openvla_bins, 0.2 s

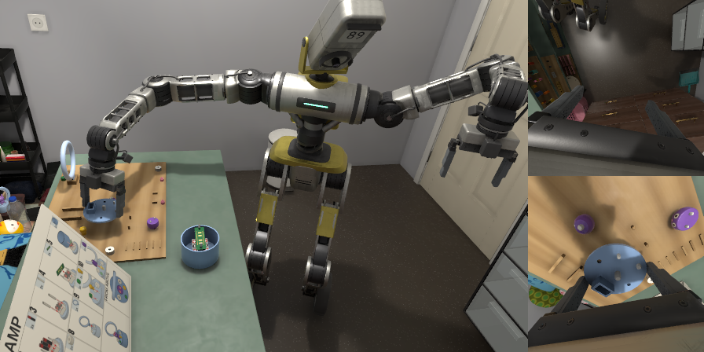R -462 90 1084, -16 91 38, 94 25 -21, 102. L 494 0 910, -9 82 56, 97 19 -13, 110. Base. Camera 798, 9 -82 -56

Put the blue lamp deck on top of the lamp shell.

172 133 116 128 128 128 215 128 128 128 128 128 128 255 128 128 128
